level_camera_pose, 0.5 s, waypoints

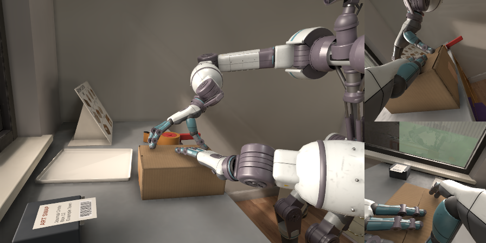R 8 286 727, 1 94 -34, -98 -6 -21, 119, tips 21 -39 137, 30 150 140, 6 151 141. L 84 362 633, -26 91 33, 55 42 -72, 37, tips 73 -128 91, 38 -179 117, 6 -192 123. Base. Camera 1177, 2 25 97, 100 -7 0
R502572432501594466402494479119t500500500i500500500m500500500 L521590408474591533555542428037t500500500i500500500m500500500 B500500500

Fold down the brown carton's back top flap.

R501564438503594467404494474119t499502501i501500500m500499501 L521593408476592531556540427022t500501501i500505506m499506507
